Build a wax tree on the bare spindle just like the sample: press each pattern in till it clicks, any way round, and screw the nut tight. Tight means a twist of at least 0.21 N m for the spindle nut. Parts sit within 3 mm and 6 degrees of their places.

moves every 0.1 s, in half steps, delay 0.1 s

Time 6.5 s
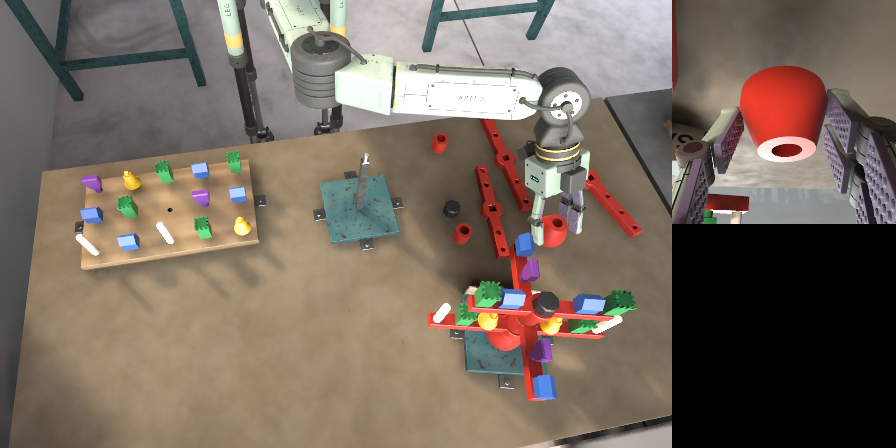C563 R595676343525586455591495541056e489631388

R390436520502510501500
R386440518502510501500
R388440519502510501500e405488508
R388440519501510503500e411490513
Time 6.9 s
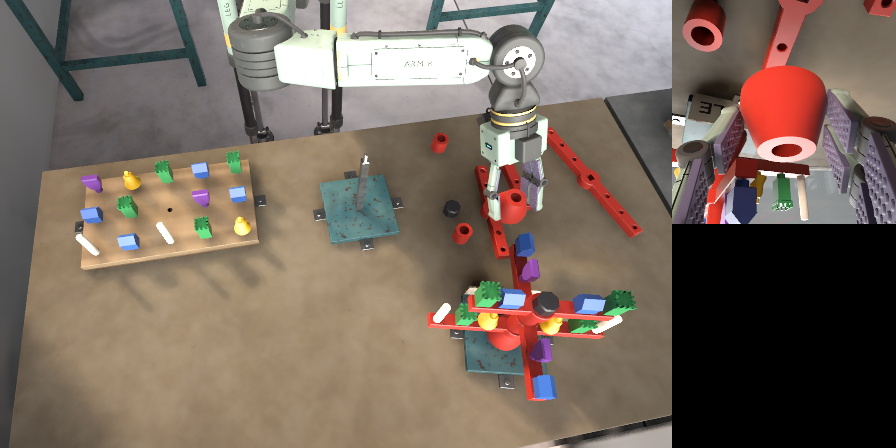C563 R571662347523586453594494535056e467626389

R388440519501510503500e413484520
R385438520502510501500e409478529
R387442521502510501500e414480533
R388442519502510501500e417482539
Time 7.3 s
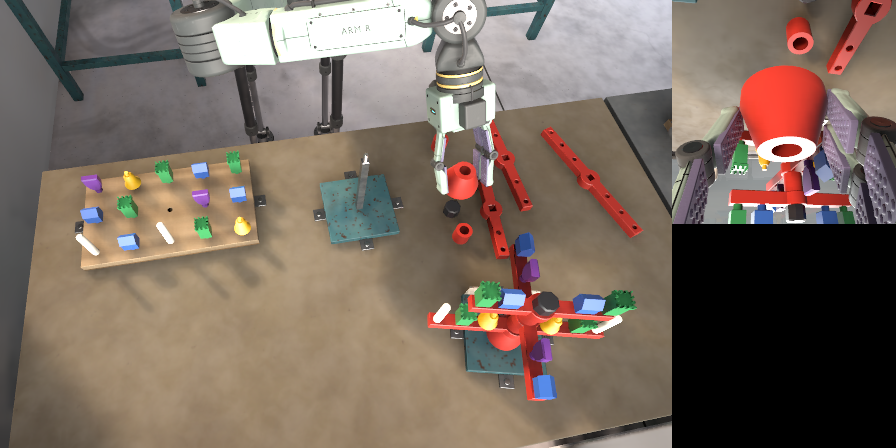C563 R547649352520586452596494528056e448622395

R385444520502510501500e415486542
R383452521501510503500e418492546
R395472517501510503500e426502542
R424502514e444514530
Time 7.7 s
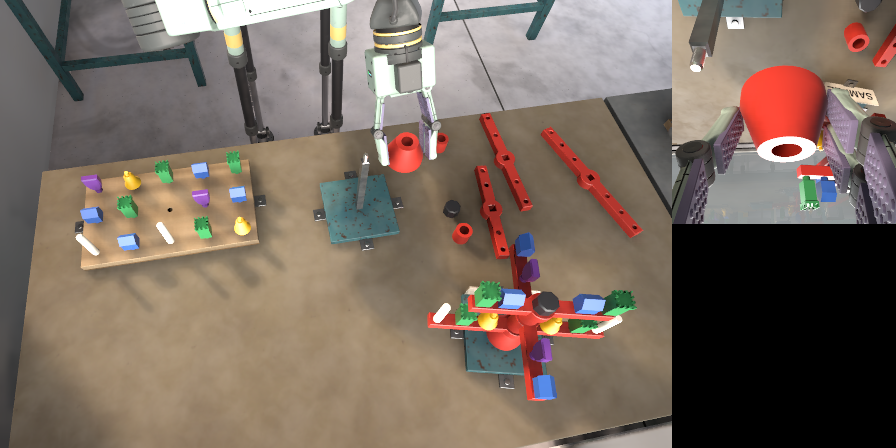C563 R523638356516586451598494521056e430621405

R457516507502504501500e463514518
R481512504
hold
hold
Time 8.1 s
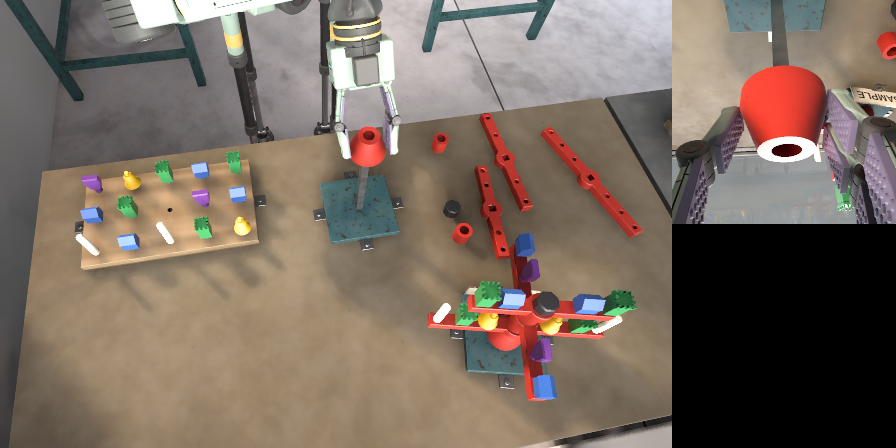C563 R515640358514586451598494519056e425623407

hold
R499516497
R499534497
R501546498502500501500
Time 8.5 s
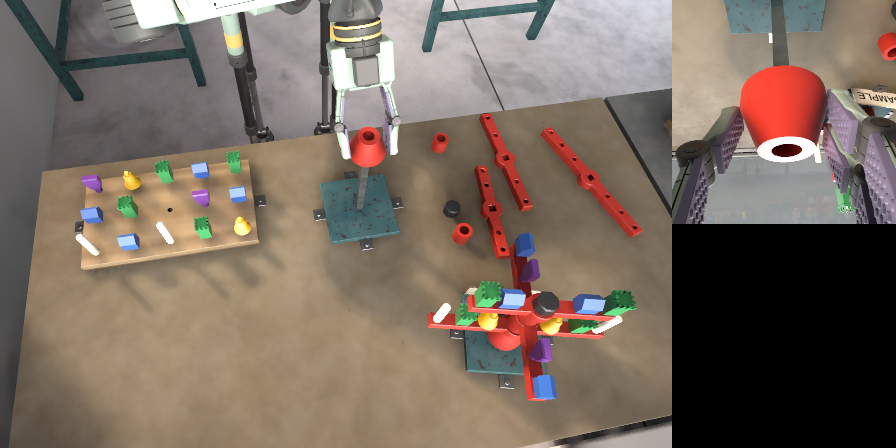C563 R515643357514586451598495519056e424625406

R500550500
R500566500e485530499
R500582500e484538498
R500594500e484542498
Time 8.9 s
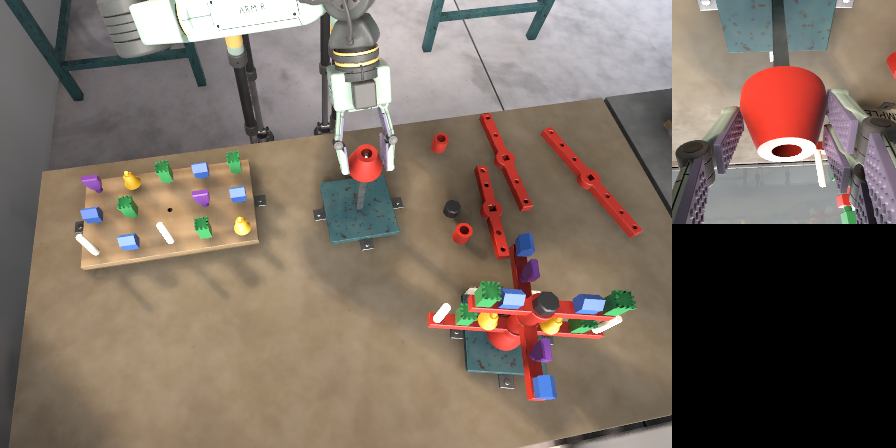C563 R515656358514587452598495519056e422631406

R500596500
R500592500
R500588500
R500570500e492534499
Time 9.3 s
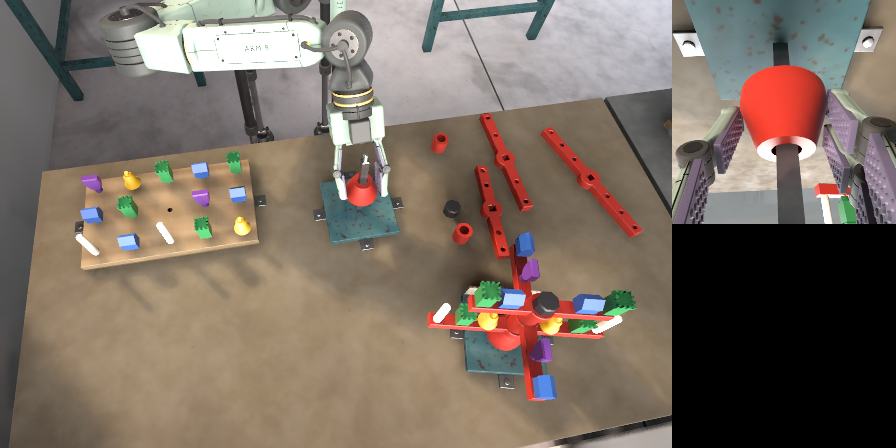C563 R515676357514587452598495519056e419642405

R500546500e493516502
R500520500
hold
R500502500
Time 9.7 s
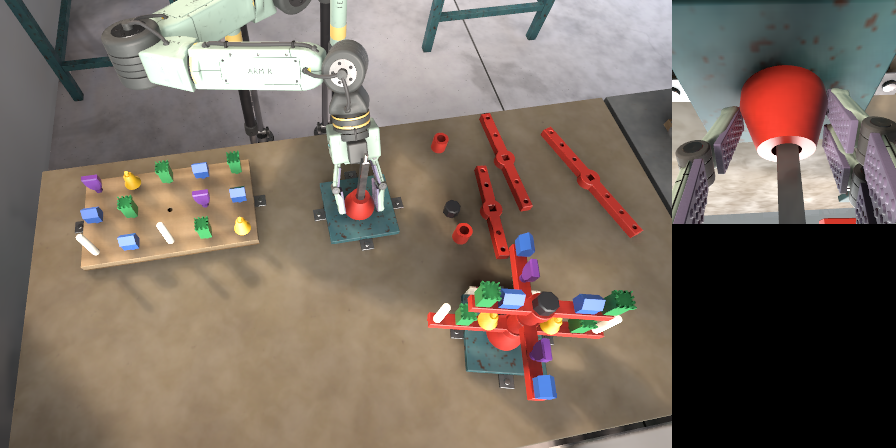C563 R515684357514587452598495519056e419644405

hold
R500502500500500500510
R500502500500500500507
hold
hold
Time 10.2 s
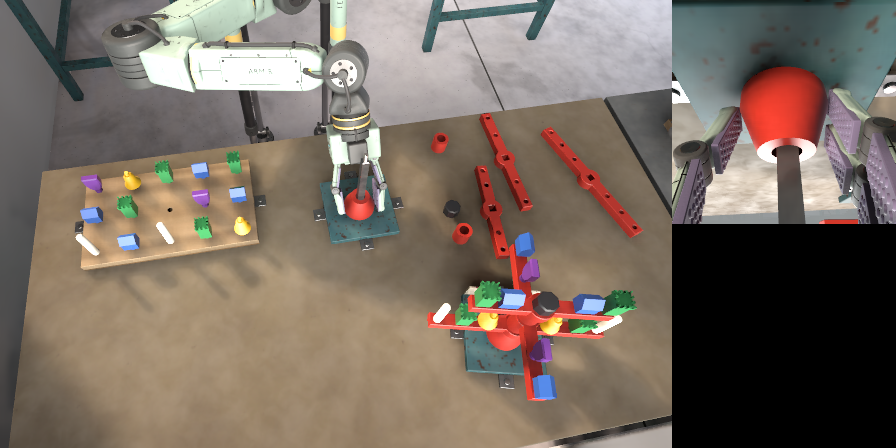C563 R515685357514587452598495519063e419644405

R500494500
R500470500
R500440500
R500406500e507454503
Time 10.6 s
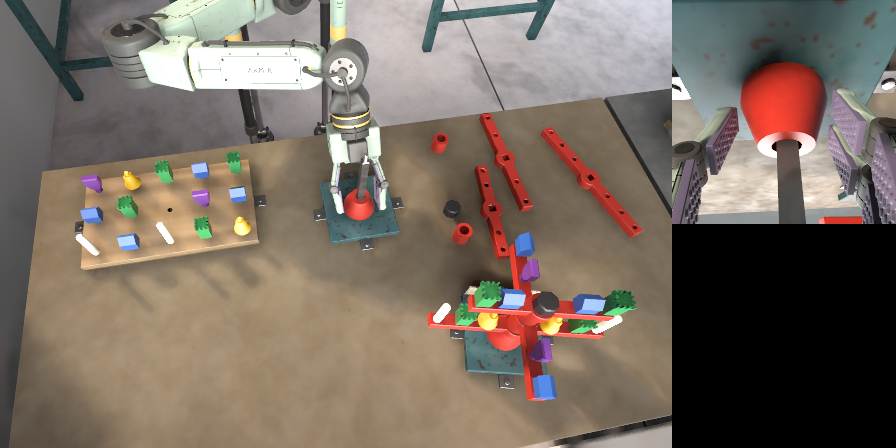C563 R515680357514587452598495519063e419641405

R500380500e513440505
R500366500e519434505
R502366501e524434505
R514376503502500501500e537434499
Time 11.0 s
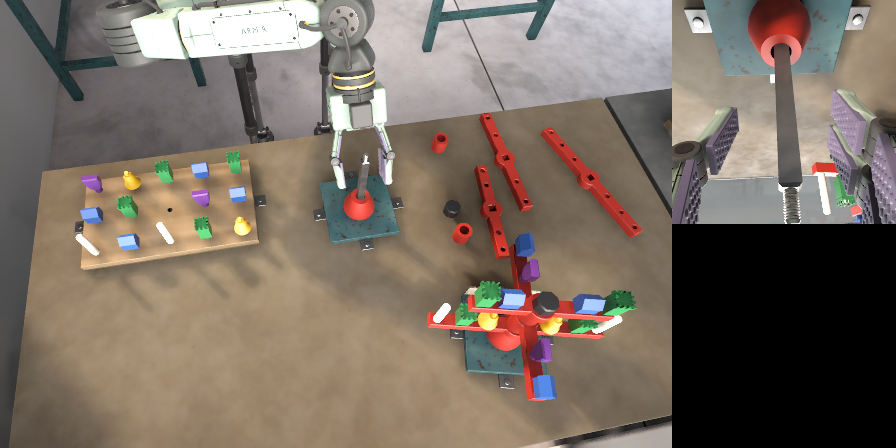C563 R515655358514587452598495519063e423628406

R531388508504498501500e552436492
R566426517507494503500e574444481
R599464527511492504500e593454469
R616508532515492506500e602472462
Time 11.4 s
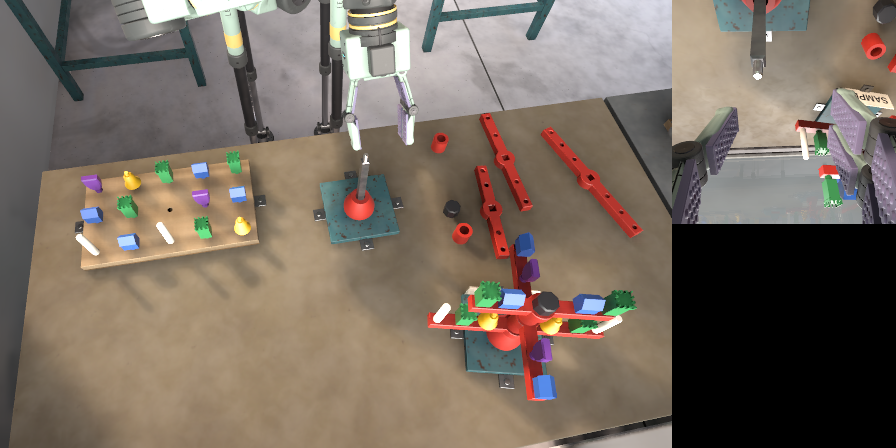C563 R525634360514589456598495522063e438616402

R619536531515492506500e602488464
R622552534515490506500e605500466
R616554532513490505500e601508470
R616556534513490505500e604514476
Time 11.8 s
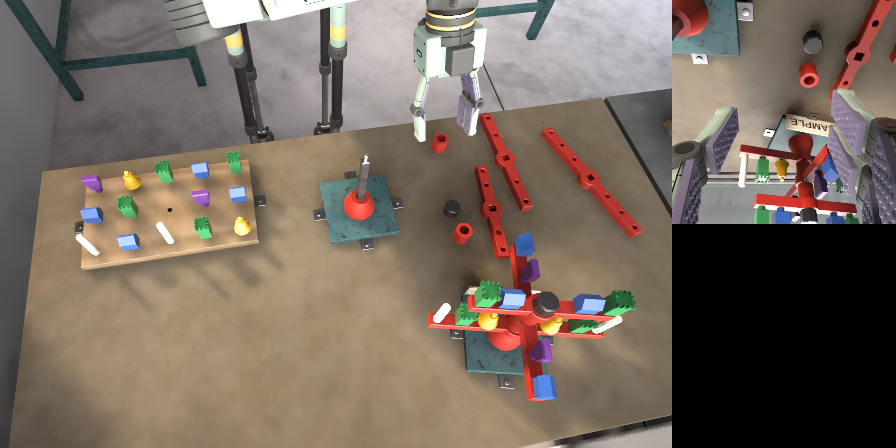C563 R551642368512594468596497527063e461615395

R616560532514492503500e610520480
R616560532513492505500e612526487
R616560532515490506500e616530493
R616558534515490506500e617532502
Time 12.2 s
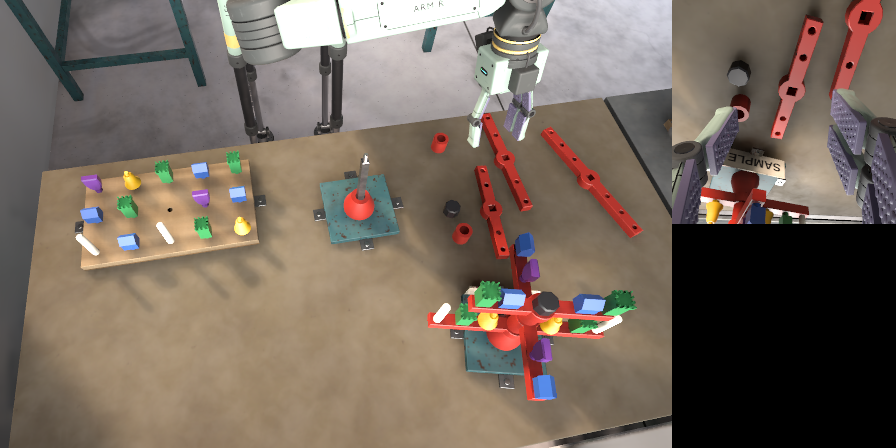C563 R576654375509597479594498533063e486619392

R618560533513490505500e622536512
R616560532513492505500e622538523
R614558531513492505500e624540535
R614560531512490507500e628542551
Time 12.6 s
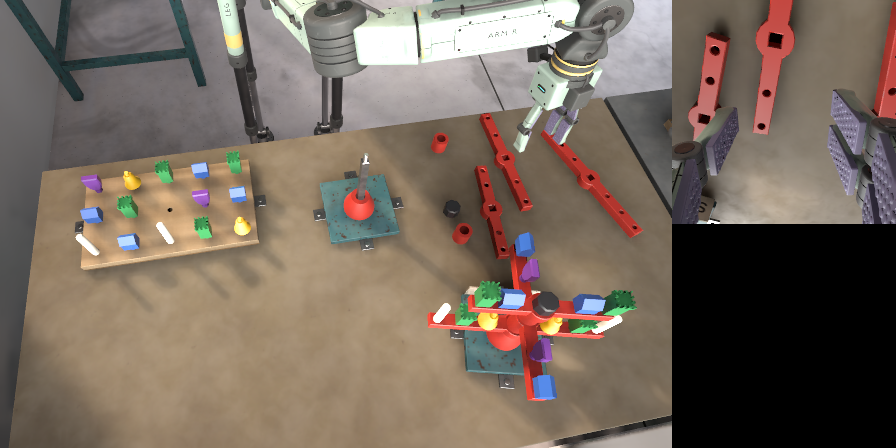C563 R601666382505599491592499539063e513627397

R614564531510490506500e634544569
R595560526509494504500
R566550517506496502500
R536530507
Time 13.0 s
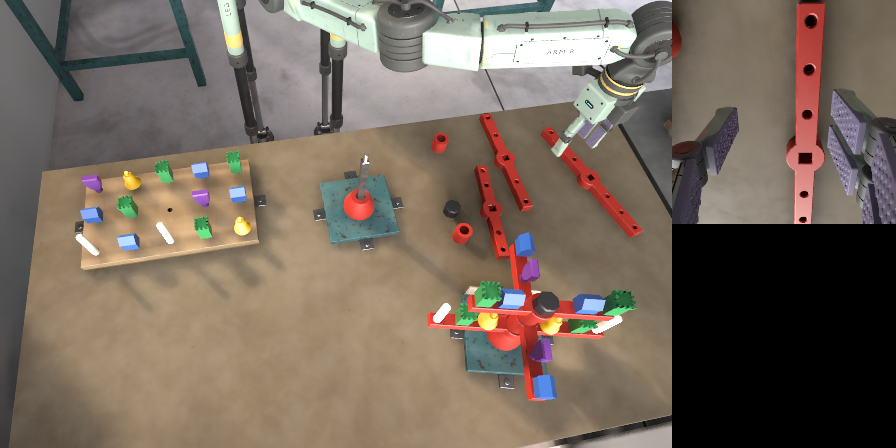C563 R622678388500600500590500544063e538636413

R513512501
hold
R499502497500500500500
hold
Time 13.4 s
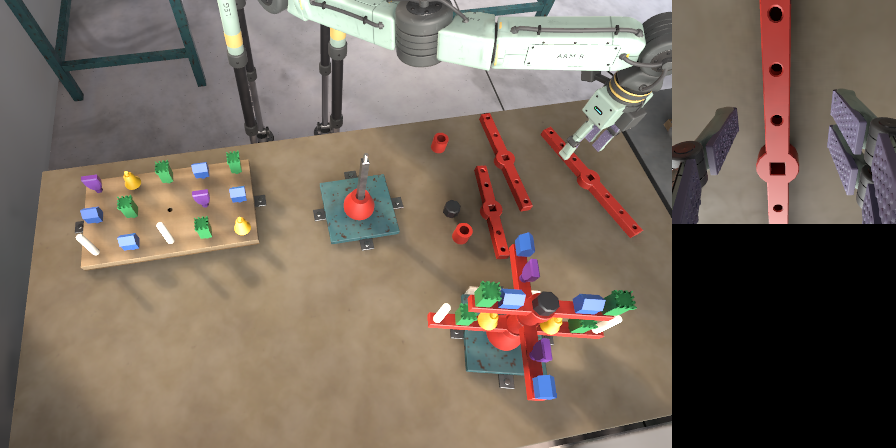C563 R625681389500600500589500545063e540636414

hold
R495514496500500500474
R491528495
R493536495
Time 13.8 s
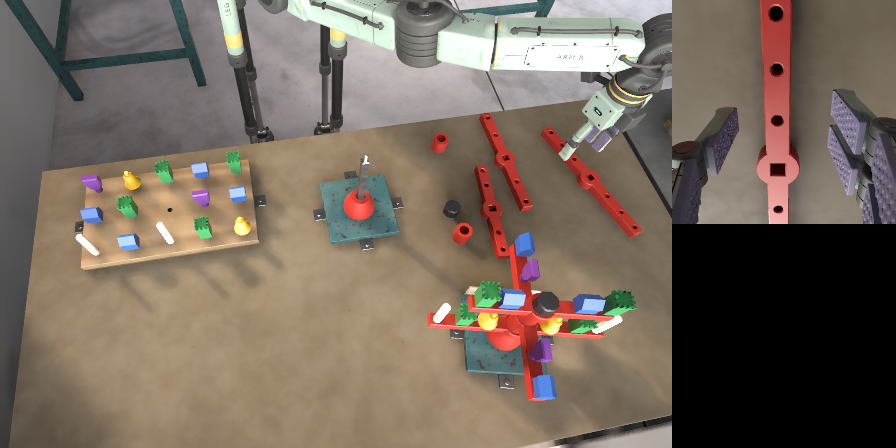C563 R625683388500600500589500545062e539638412

R498534499
R500522500
hold
hold
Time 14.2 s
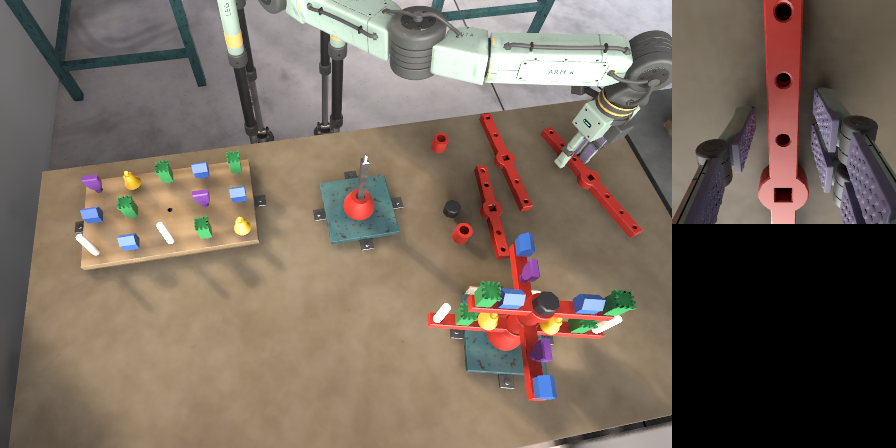C563 R624689388500600500589500545037e538640411

hold
R500500500500498500463
hold
hold
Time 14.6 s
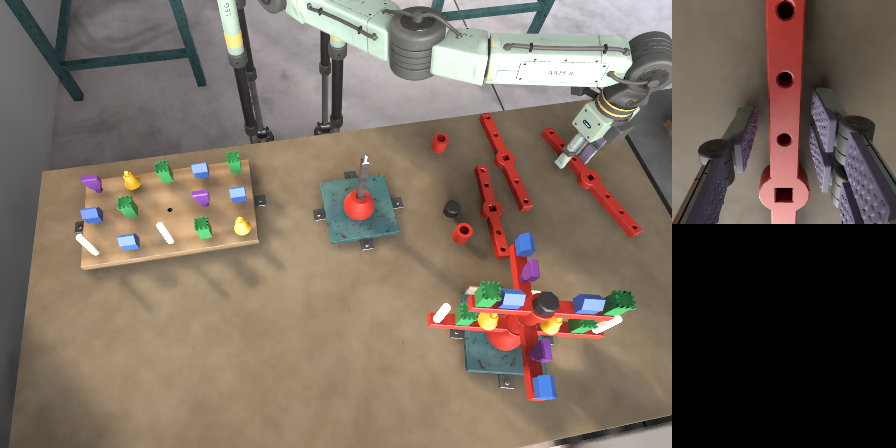C563 R624688388500600500589500546034e538640411

hold
hold
hold
hold
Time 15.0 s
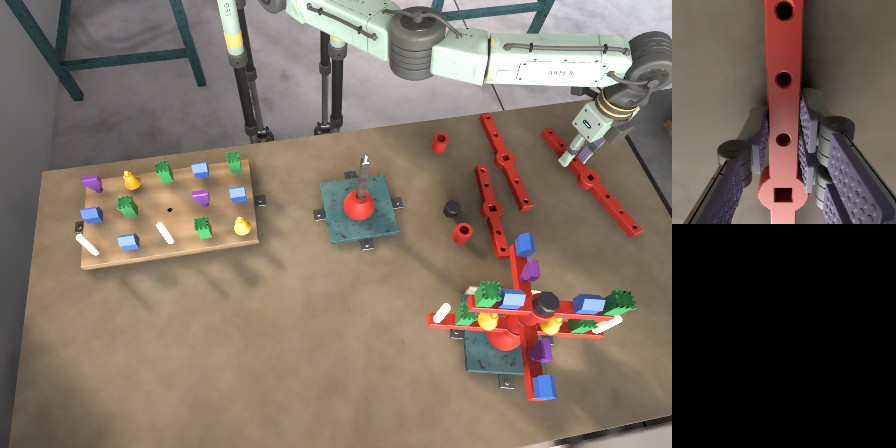C563 R624688388500600500589500546020e538640411

hold
R494488500
R482466495500496500500
R457444488500486500500e453466471
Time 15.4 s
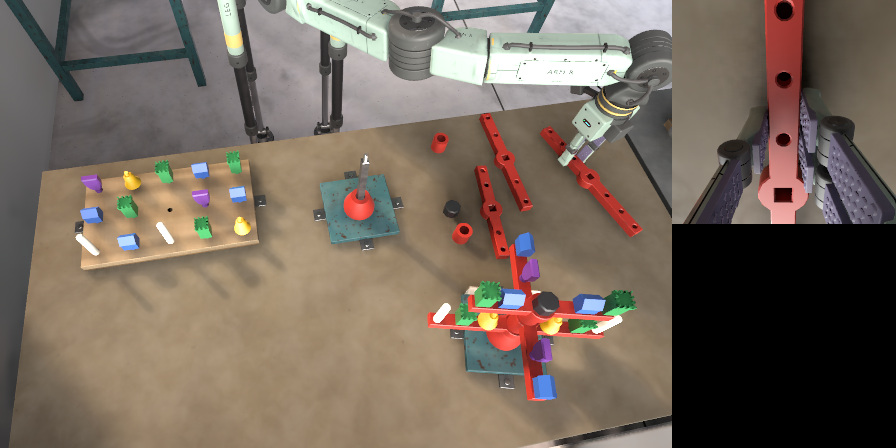C563 R622685388500600500588500547019e536639409

R426432480500478500500e422456451
R401426473500472500500e403458441
R391426471502468501500e396464447
R387432470502466501500e397466456
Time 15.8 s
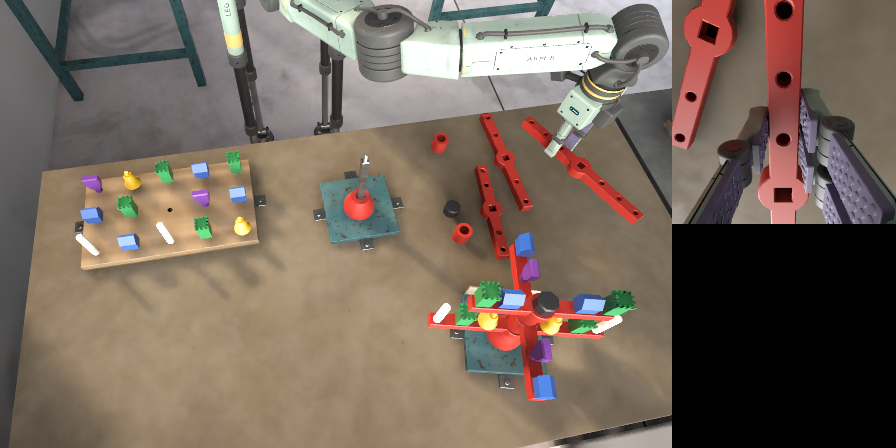C563 R604670382501600499578500563019e516630398

R389436470501466503500e399470468
R384438468501466503500e399474472
R383440470501466503500e401478479
R381444469502464501500e401480485
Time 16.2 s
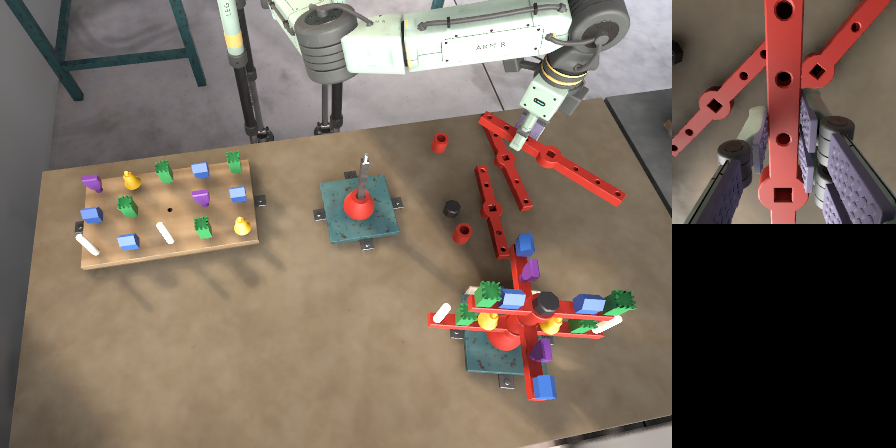C563 R579657376501600499559500580019e494624392

R384448468502464501500e405484491
R378452466501464503500e403490495
R378456466499464502500e403490501
R377462468500464500500e398476514
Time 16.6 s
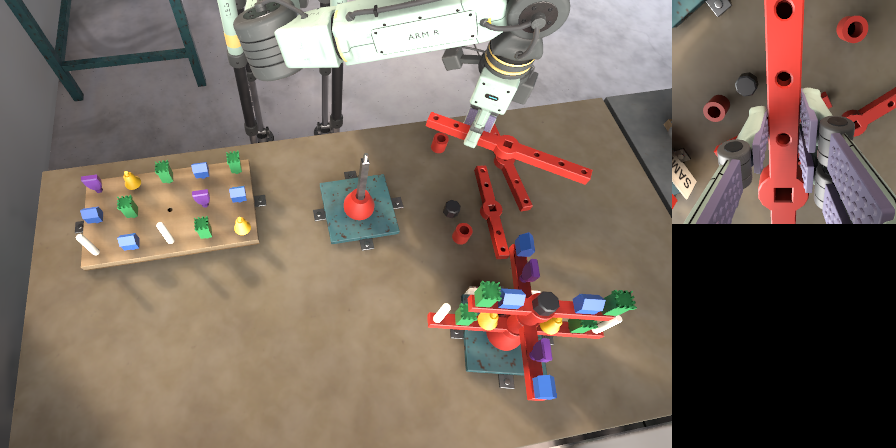C563 R554647369501600500536500593019e473622391

R375466467502462501500e400478520
R372468466499462502500e405492519
R374474466499462502500e408488527
R374482465501462503500e411490532
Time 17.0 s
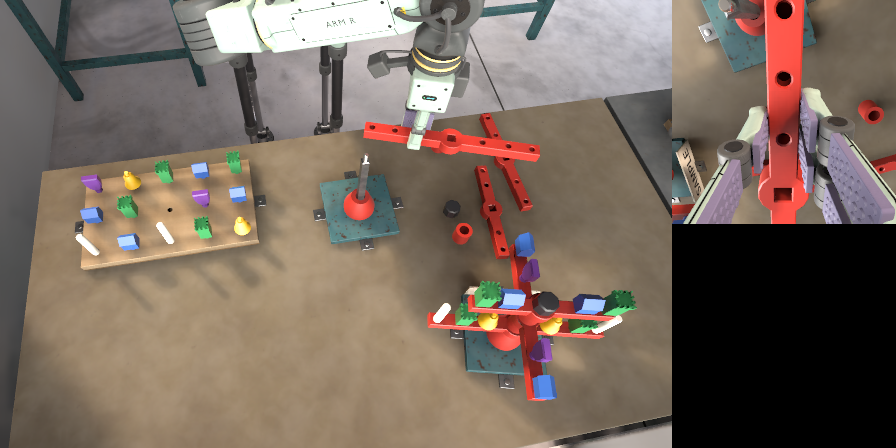C563 R527641362500600499509501600019e452618395

R372486466502462501500e416502530
R386498469500466500500e426502531
R411512476500474500500e438496534
R446516486499484502500e461496524
